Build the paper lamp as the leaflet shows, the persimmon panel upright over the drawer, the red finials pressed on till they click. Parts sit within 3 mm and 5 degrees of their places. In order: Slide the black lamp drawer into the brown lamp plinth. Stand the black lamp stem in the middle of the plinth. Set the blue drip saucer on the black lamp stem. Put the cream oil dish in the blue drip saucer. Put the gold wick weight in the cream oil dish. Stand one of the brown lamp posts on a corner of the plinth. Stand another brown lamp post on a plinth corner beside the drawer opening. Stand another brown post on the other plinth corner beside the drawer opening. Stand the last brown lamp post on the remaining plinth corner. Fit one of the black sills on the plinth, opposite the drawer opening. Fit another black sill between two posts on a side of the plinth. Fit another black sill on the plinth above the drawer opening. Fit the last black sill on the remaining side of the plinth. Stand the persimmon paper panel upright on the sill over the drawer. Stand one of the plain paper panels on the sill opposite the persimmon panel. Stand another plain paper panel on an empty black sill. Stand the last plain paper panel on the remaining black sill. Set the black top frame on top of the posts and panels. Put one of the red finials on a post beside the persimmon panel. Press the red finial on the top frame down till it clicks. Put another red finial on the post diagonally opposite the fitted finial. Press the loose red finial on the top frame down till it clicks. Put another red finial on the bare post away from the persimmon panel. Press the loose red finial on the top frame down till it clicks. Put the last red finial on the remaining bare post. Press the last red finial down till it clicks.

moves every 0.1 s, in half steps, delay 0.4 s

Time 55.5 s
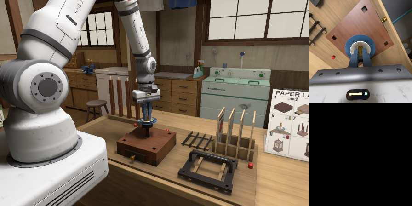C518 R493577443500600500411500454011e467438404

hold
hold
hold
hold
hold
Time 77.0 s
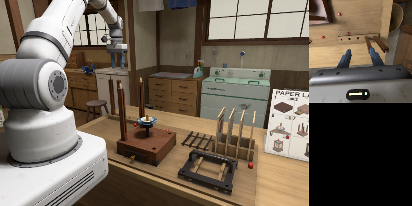C518 R450532521499600499413500549051e441453431

hold
hold
hold
R502522501
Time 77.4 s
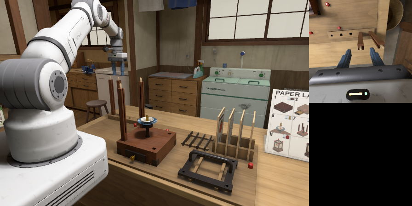C518 R448543533499600499413499549051e440469442

R500546500
R500566500
R500570500
R500562500
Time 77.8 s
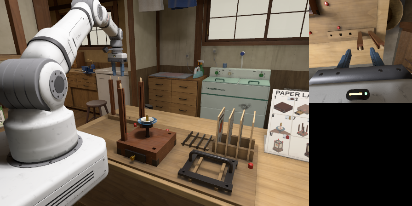C518 R447543533499600500413499549051e440469442

R500548500
R498526499
hold
hold
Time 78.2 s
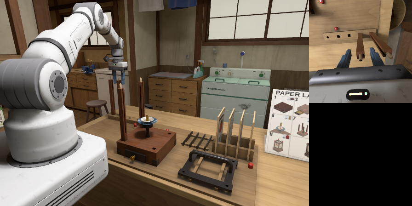C518 R448557533499600500413499549051e441473444

R501498498500500500460
R500500500500500500460
R500500500500500500460
hold
